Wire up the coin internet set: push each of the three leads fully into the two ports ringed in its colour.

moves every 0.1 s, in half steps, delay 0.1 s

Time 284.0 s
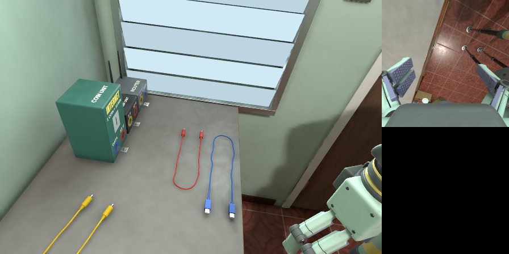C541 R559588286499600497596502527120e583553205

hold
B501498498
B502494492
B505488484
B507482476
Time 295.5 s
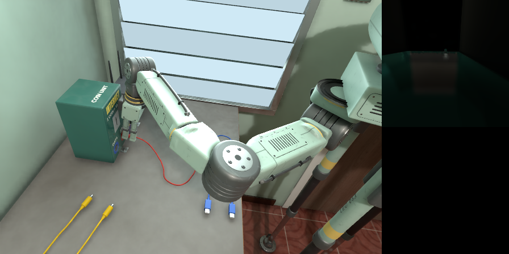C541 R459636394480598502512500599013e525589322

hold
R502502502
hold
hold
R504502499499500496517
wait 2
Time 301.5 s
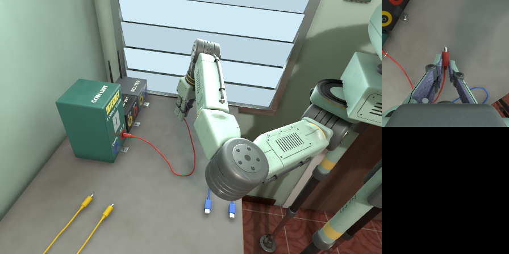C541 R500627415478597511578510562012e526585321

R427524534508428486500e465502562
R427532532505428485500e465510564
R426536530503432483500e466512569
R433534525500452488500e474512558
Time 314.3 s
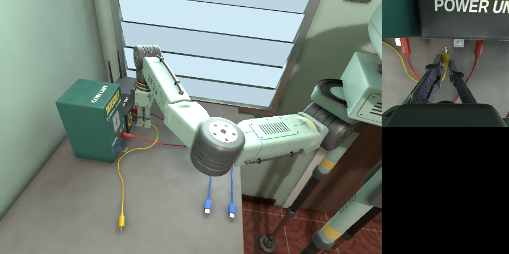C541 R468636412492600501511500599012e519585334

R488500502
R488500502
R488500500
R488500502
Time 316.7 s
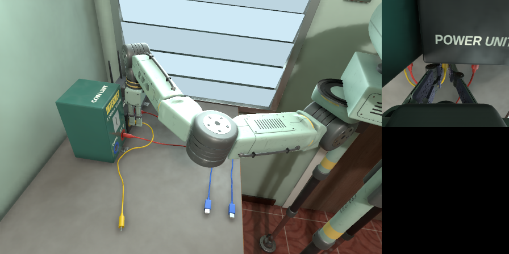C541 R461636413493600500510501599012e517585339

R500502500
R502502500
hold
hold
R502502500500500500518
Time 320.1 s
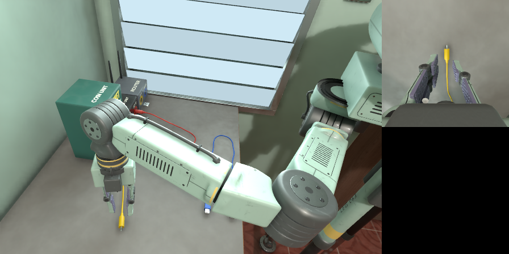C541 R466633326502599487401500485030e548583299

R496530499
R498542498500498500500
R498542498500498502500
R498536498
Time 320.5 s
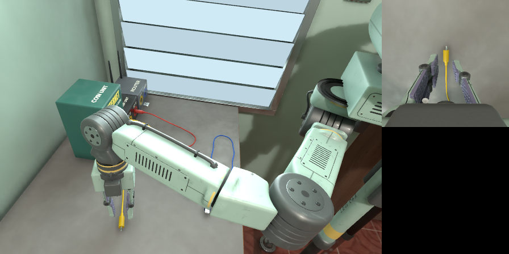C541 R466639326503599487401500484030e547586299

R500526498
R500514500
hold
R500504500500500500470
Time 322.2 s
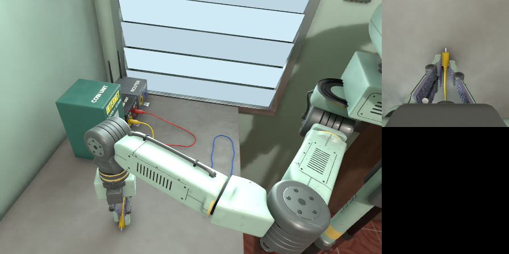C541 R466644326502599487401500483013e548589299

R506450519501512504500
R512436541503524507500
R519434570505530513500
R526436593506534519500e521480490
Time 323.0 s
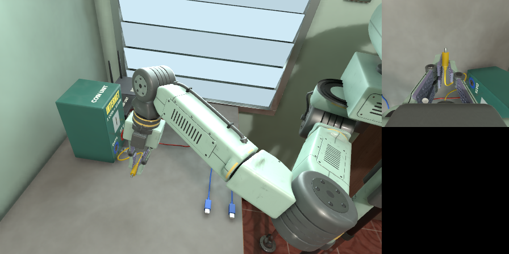C541 R473622354478597494404479521013e552580297

R523474624494558513500e466490525
R521482622492564510500e456492535
R517490623489572504500e446490547
R516498627486576501500e437492557
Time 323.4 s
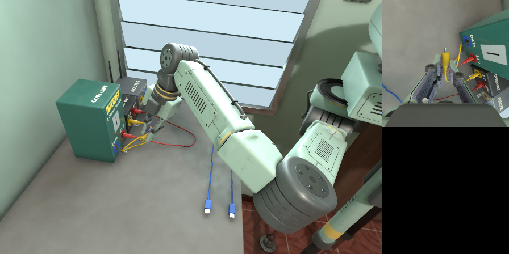C541 R478617379468595501424473560013e546578302

R512508628484574499500e431492568
R509516626484568499500e428498581
R505524623485560495500e431498588
R503530624486554492500e433498600
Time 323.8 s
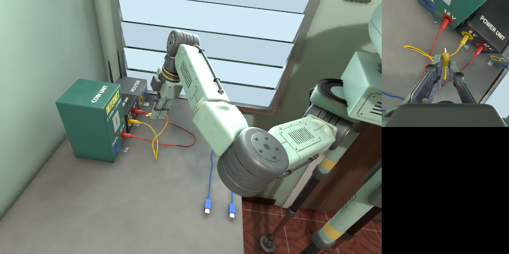C541 R481619406471596506464484592013e532576316

R500534620486546490500
R497542616488542488500
R490548612488538488500
R484550601490532490500e463520607
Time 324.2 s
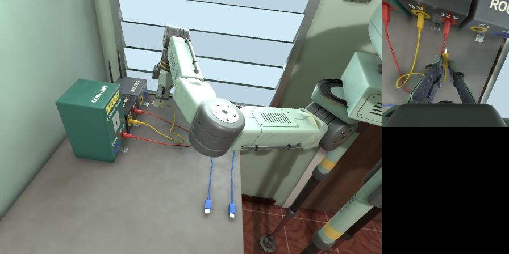C541 R480627431481598504496496600013e518577340

R478546575494522491500
R470540546497514494500
R473524519
R479510506
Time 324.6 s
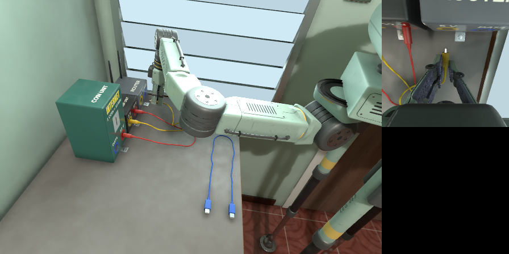C541 R476636445488599501511500599013e512582358

R486500501
R490498500
hold
hold
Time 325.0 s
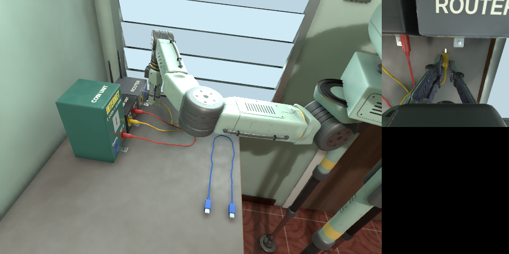C541 R473636446487599501511500599013e511583360

hold
R496500499
R492500500500502500500
R490500502500504500500
R488500502
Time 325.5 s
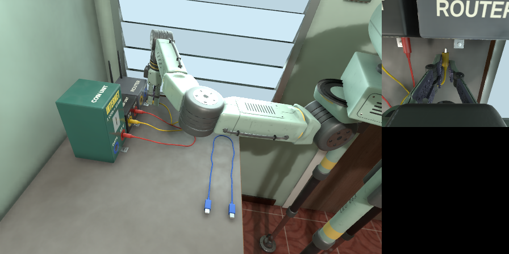C541 R472636445487599501512500599013e511583360

R488500502
R488500502
R490500502
R490500502
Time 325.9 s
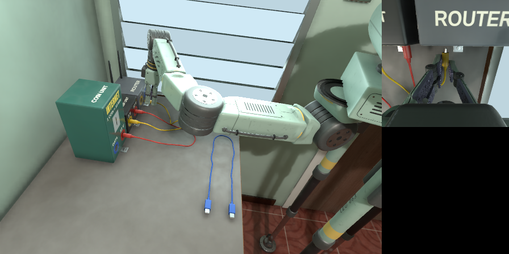C541 R470636446487599502513500599013e511583361

R488500502
R488500500
R488500500
R484500501
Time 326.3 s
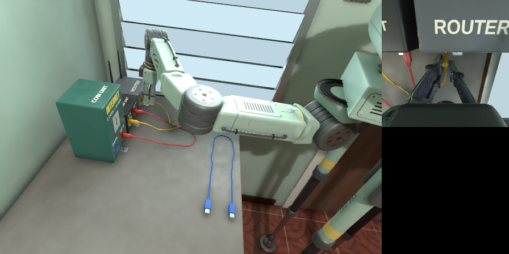C541 R468636446488599501513500599013e511584363

R482502503
R480502504501500504500e501494504
R478504502501500506500
R480504502
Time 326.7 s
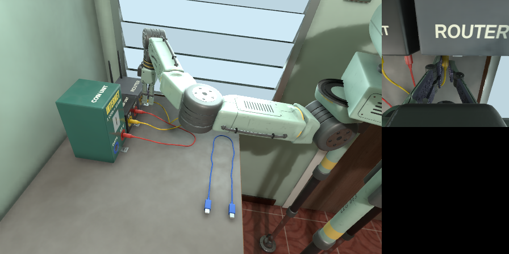C541 R467636446488599501513501599013e511583364

R482504503
R478504502503500506500
R476504502
R474504503
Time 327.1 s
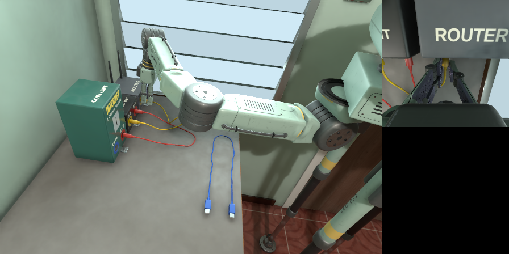C541 R466636446488599501513501599013e511583364

R474504503501500508500
R498504500500500500500
hold
hold
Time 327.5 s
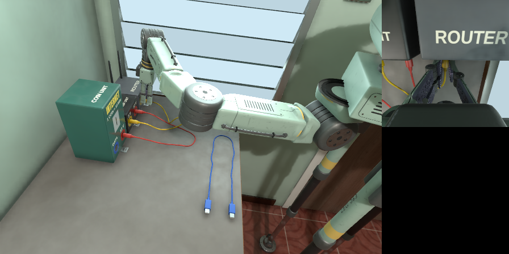C541 R465636447489599501512500599013e511584365

hold
hold
hold
R500504500
R502504500
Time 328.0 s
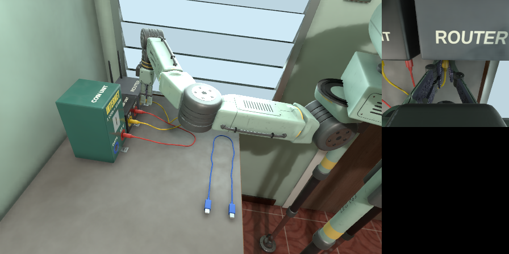C541 R465636447489599501512500599013e511584364

hold
hold
R500500500500500500500
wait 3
R500500500500500500517
hold
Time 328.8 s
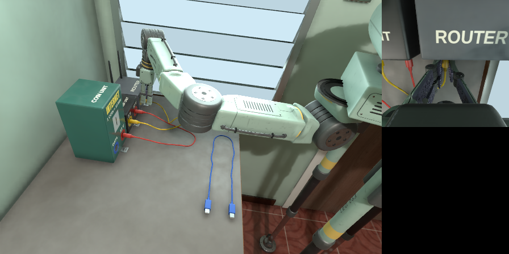C541 R465636447488599501512500599013e511584364

hold
hold
hold
hold
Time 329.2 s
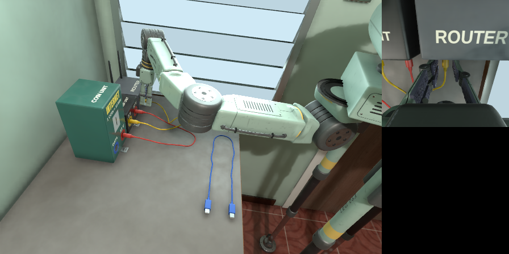C541 R465636447488599501512500599030e511584364

R504494499
R510476500
R521460492502496500503
R540454474505484503500
R552460450510472508500e517476419
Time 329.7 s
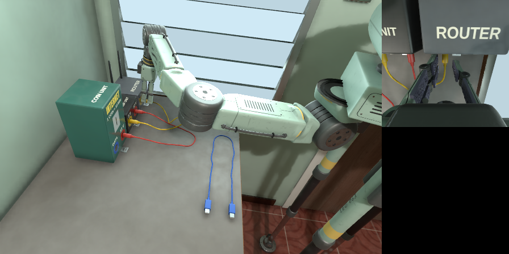C541 R468631446488599502511499599030e511582363

R559468422515466514500e532480378
R558478399519462517500e545490361
R558488387519458513500e557500359
R556494386516458507500e563506372
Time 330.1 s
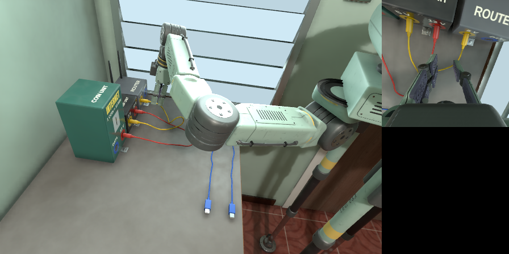C541 R479624431477597508489489599033e517578340

R556496388513456504500e568506387
R556498386510454500500e574506397
R559500381507452497500e582506403
R559500381507452495500e589506410
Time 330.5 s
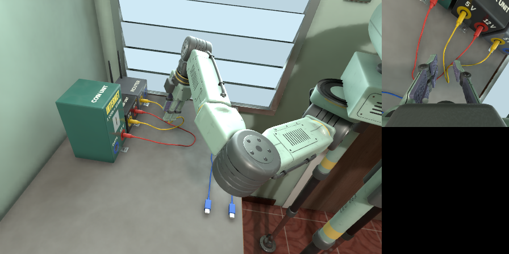C541 R491623408470595509460478589033e532579315

R559502381505450495500
R557502383503450493500
R557504383500450492500
R557508383496450491500e600496447
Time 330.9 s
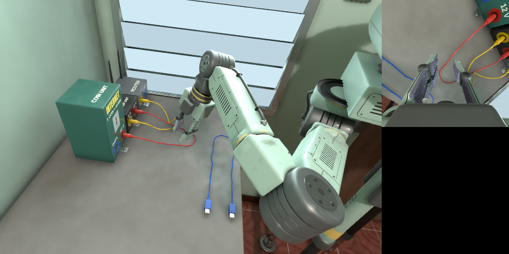C541 R503623383470595503431476569033e551581297

R559514381491448485500e597488455
R558516385486448482500e591462473
R558522387480448479500e583438486
R552528399476454480500e560444497
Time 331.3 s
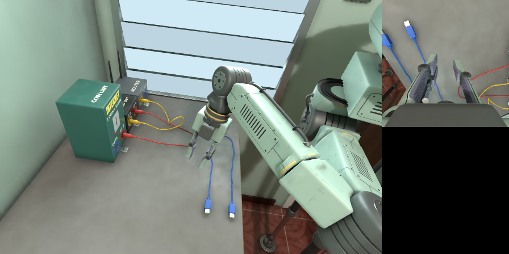C541 R515626359479597489410485540033e572578288

R539534424481466485500e535470502
R524532453486478490500
R510518478
R503506493
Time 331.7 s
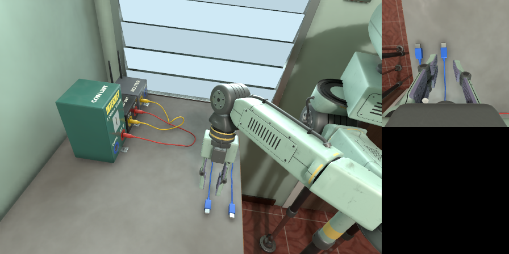C541 R524632343494596473401499517033e581571287

hold
hold
R500514500500498500500
R500530498
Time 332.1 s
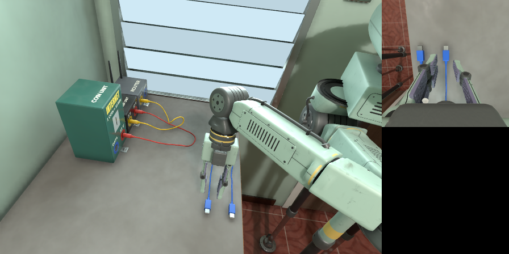C541 R524633342495596472401500516033e581571287

R498542498
R498544498
R500536498
R500526498
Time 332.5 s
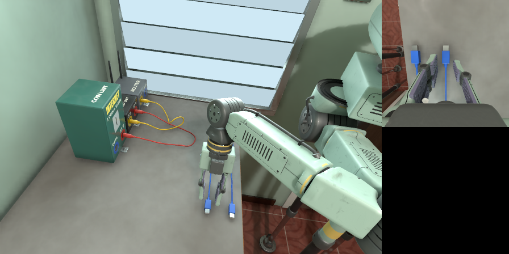C541 R524641342496596472401500515033e580575286

R500514500
hold
R500504500500498500467
hold
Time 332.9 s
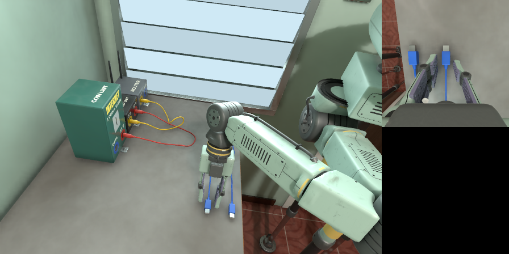C541 R524643341496596472401500515033e580576286

R500504500500500500500
hold
hold
hold
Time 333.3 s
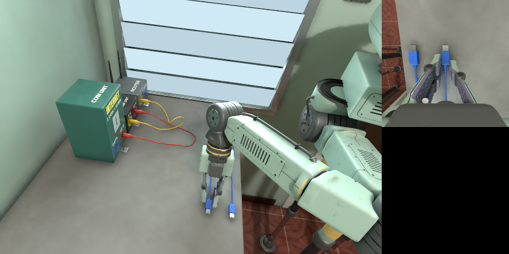C541 R524643341497596472401501515017e579576286

hold
hold
hold
hold
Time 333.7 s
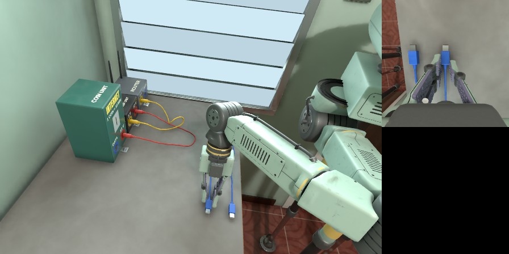C541 R524643341496596472401501515016e579576286

R498488500
R496472501500502502500
R489452508502516500500
R479442518506534499500e501484504
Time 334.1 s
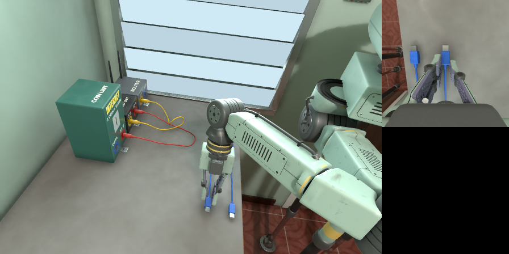C541 R523640342495596472401500516016e580575286

R460442534509552502500e491492504
R442444548511564506500e478508502
R433454555512568510500e468520504
R433466555508568511500e462524505
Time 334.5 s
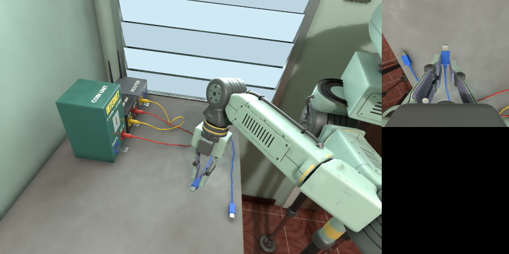C541 R514627350484597483415496553016e578574287

R433480555504570511500e455524510
R431492556500572508500e448522514
R431508556495572505500
R431522558493572503500
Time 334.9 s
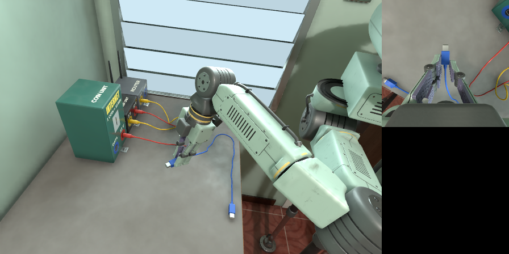C541 R500624361473596496452490587016e568579289

R425534557490570502500
R419540554488568500500e426518538
R413538545490554502500e430516542
R409534535493538503500e437514542
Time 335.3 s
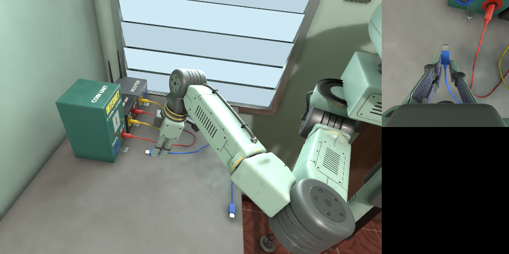C541 R483631373472596502500497600016e553584296

R422526521496520503500
R441518511498508500500
R460508505
R476502502
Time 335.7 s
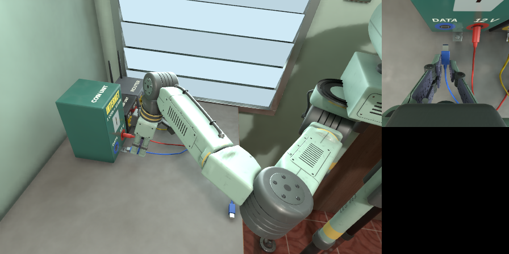C541 R469635377473596504513500599016e542587304

R486500501
R492500501
hold
hold
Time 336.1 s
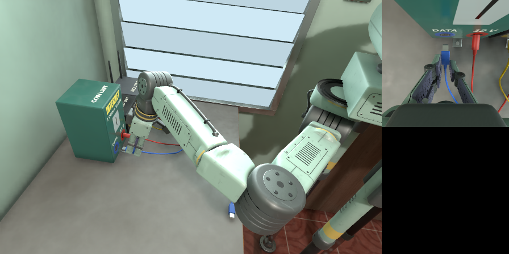C541 R466635378472596504513500599016e539587306

R500500498
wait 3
R498500500
R494498501
R490498500
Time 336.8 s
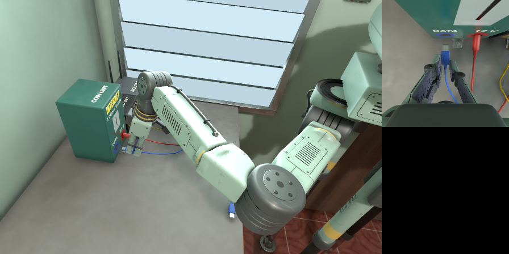C541 R466635377472596504513500599016e539587306

R490500500
R490500502
R488500502
R488500502
